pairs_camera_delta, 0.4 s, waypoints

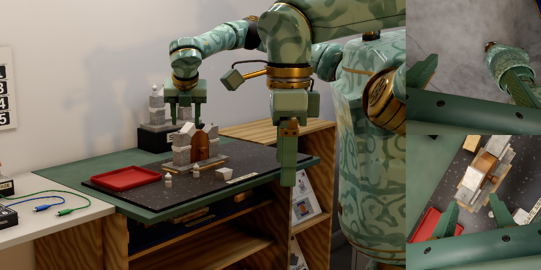R -47 -42 1520, -1 76 65, 100 1 1, 50. L 124 46 841, 0 97 23, 8 -23 97, 110. Base. Camera 468, 0 -97 -23

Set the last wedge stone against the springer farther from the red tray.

R: position x=+20 y=+19 z=-10 rotation rx=-5.9 ry=-29.2 rz=-8.8 | L: position x=+0 y=+0 z=+0 rotation rx=-0.1 ry=+0.0 rz=+0.1 | base forward=+0 left=+0 turn_left=+0.0
